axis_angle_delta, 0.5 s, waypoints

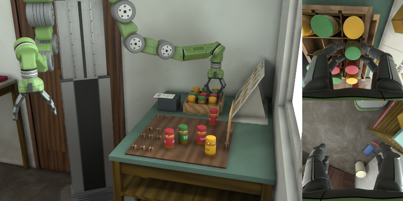R 462 -260 1021, 0 0 -100, 0 100 0, 126, tips 18 -74 147, 18 74 147, -18 74 147, -18 -74 147. L 108 718 887, 0 0 -100, 55 84 0, 40, tips 18 28 147, 18 -28 147, -18 -28 146, -18 28 146. Base. Camera 1774 -181 1502, -90 28 -33, 30 95 -2

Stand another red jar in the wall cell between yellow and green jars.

right position: 0.0 0.0 0.0; rotation: 0.89 -0.46 -0.01 0.1
left position: 1.5 -0.9 3.8; gripper: 4.0; thumb: 0.0 0.1 0.0; index: 0.0 0.0 0.0; middle: 0.0 0.0 0.0; ring: 0.0 0.0 0.0
base: 0.0 0.0 0.0
